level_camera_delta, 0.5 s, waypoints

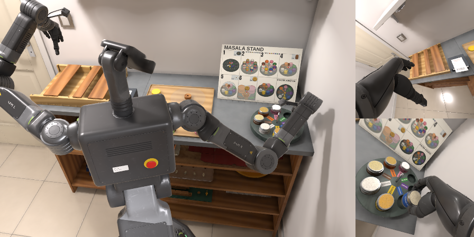R 499 949 1030, 0 100 1, 25 -1 97, 43, tips 15 18 124, 24 76 125, 7 76 125, -10 43 56, -22 42 51. L -538 587 1168, 0 100 1, 18 1 -98, 96, tips 15 12 123, 21 -106 124, 4 -106 125, -13 -107 122, -28 -104 102. Base. Camera 1053, -3 66 75, 100 5 0

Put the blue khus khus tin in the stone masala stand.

R499527500499500500485t501514498i499493499m500494498r500500500l501499501 L500500500500500500500 B500500500
